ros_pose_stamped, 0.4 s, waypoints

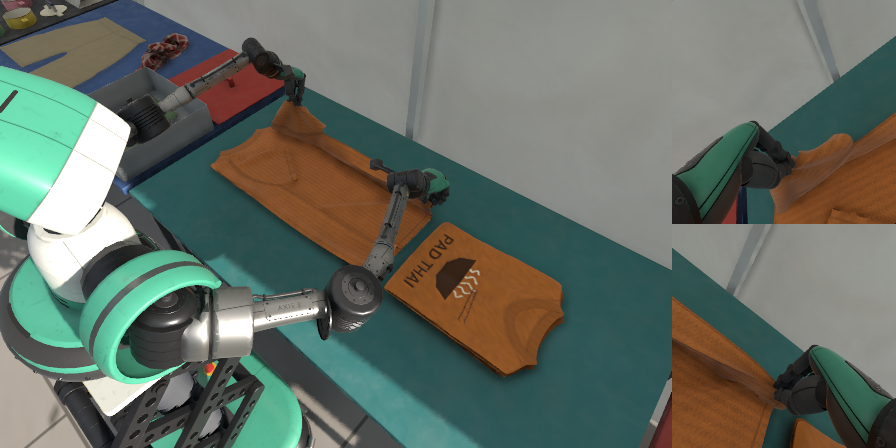R 736 -242 72, 17 -1 -98, 99 -1 17, 0, tips 15 40 124, 22 51 126, 5 50 126, -12 47 122, -27 49 109. L 737 247 168, -1 0 -100, -100 -1 1, 0, tips 13 -44 124, 22 -48 125, 5 -52 126, -13 -47 122, -28 -49 109. Base. Camera 34 -604 902, 44 45 -77, 67 -74 -5
right_pose: {position: {x: 0.7363, y: -0.2416, z: 0.0720}, orientation: {x: 0.708, y: 0.701, z: 0.057, w: 0.065}}
right_gripper: {position: 0.0000}
right_thumb: {thumb_x: 0.0150, thumb_y: 0.0401, thumb_z: 0.1243}
right_index: {index_x: 0.0217, index_y: 0.0508, index_z: 0.1258}
right_middle: {middle_x: 0.0050, middle_y: 0.0500, middle_z: 0.1258}
right_ring: {ring_x: -0.0124, ring_y: 0.0473, ring_z: 0.1219}
right_little: {little_x: -0.0273, little_y: 0.0489, little_z: 0.1091}
left_pose: {position: {x: 0.7372, y: 0.2472, z: 0.1680}, orientation: {x: 0.710, y: -0.704, z: -0.005, w: 0.001}}
left_gripper: {position: 0.0000}
left_thumb: {thumb_x: 0.0131, thumb_y: -0.0437, thumb_z: 0.1237}
left_index: {index_x: 0.0218, index_y: -0.0479, index_z: 0.1249}
left_middle: {middle_x: 0.0049, middle_y: -0.0524, middle_z: 0.1260}
left_ring: {ring_x: -0.0127, ring_y: -0.0472, ring_z: 0.1219}
left_little: {little_x: -0.0280, little_y: -0.0491, little_z: 0.1094}
base: {forward: 0.0000, left: 0.0000, turn_left: 0.000}

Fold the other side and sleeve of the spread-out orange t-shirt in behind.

right_pose: {position: {x: 0.7313, y: -0.2408, z: 0.0755}, orientation: {x: 0.707, y: 0.700, z: 0.068, w: 0.077}}
right_gripper: {position: 0.0002}
right_thumb: {thumb_x: 0.0213, thumb_y: 0.0828, thumb_z: 0.0977}
right_index: {index_x: 0.0180, index_y: 0.0234, index_z: 0.1110}
right_middle: {middle_x: 0.0049, middle_y: 0.0359, middle_z: 0.1178}
right_ring: {ring_x: -0.0124, ring_y: 0.0475, ring_z: 0.1219}
right_little: {little_x: -0.0271, little_y: 0.0492, little_z: 0.1090}
left_pose: {position: {x: 0.7254, y: 0.2476, z: 0.1694}, orientation: {x: 0.710, y: -0.704, z: 0.011, w: -0.018}}
left_thumb: {thumb_x: 0.0209, thumb_y: -0.0838, thumb_z: 0.0982}
left_index: {index_x: 0.0178, index_y: -0.0235, index_z: 0.1110}
left_middle: {middle_x: 0.0050, middle_y: -0.0372, middle_z: 0.1178}
left_ring: {ring_x: -0.0127, ring_y: -0.0475, ring_z: 0.1218}
left_little: {little_x: -0.0278, little_y: -0.0493, little_z: 0.1094}
base: {forward: 0.0001, left: 0.0000, turn_left: 0.000}
